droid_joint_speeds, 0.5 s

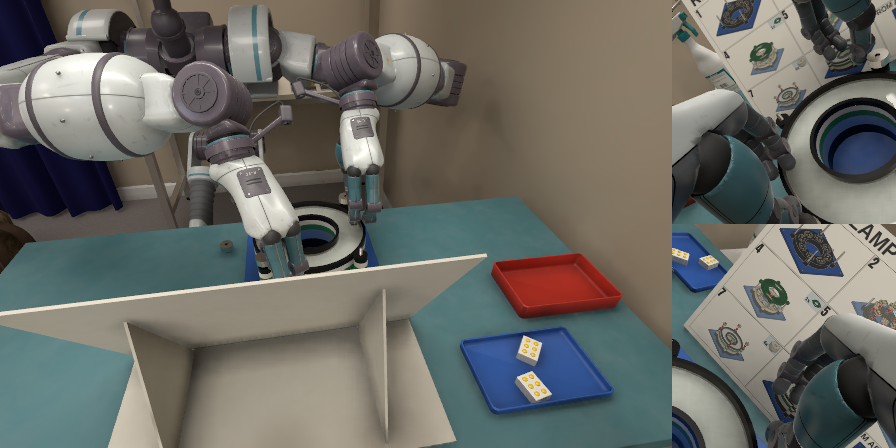R joints 128 6 -85 85 -119 75 -121, 784 269 99, 0 0 -100, 91 41 0, 29, tips 23 37 152, 34 87 154, 9 87 154. L joints 70 79 -21 129 63 -84 51, 623 403 97, 0 0 -100, -99 -16 0, 28, tips 21 -38 152, 34 -87 155, 9 -87 154. Torso joints 306. Base. Camera 1206 332 482, -81 5 -59, 7 100 -2

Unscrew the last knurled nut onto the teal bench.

[0.00, 0.10, 0.00, 0.16, -0.01, 0.03, 0.06, 0.68, -0.002, -0.015, 0.001, 0.000, 0.000, 0.000, 0.000, 0.000, 0.000, -0.04, 0.05, 0.02, 0.11, 0.01, 0.00, 0.10, 0.66, 0.000, 0.015, 0.000, 0.000, 0.000, 0.000, 0.000, 0.000, 0.000, 0.000, -0.001, 0.000, 0.001]
